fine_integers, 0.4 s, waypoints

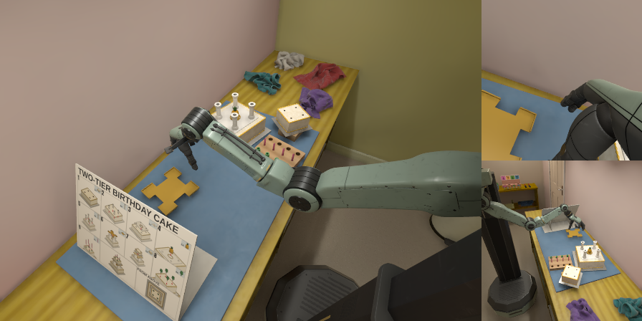R 88 766 151, 1 2 -100, 40 91 2, 115, tips 19 -13 148, 31 125 149, 8 126 150, -13 48 79. Base. Camera -319 293 790, 57 33 -75, 49 -87 -1
8800,76566,15115,6457,30641,302,11520,1906,-1260,14756,3080,12527,14921,820,12580,14992,-1342,4830,7933,0,0,0

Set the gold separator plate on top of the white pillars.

-1175,78924,6545,3196,31232,338,11520,1909,-1271,14780,3073,12521,14924,814,12600,14989,-1344,4807,7950,8,0,1
